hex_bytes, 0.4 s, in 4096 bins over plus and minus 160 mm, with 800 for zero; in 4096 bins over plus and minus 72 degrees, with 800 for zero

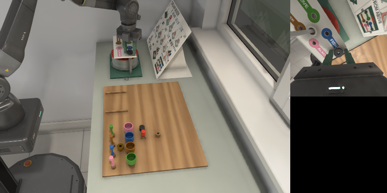R -72 628 1053, 0 100 0, 93 0 -37, 37. Base. Camera 773, 0 66 75, 100 0 0

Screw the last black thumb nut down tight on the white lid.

7FA7FE8007FA803248A92800800800
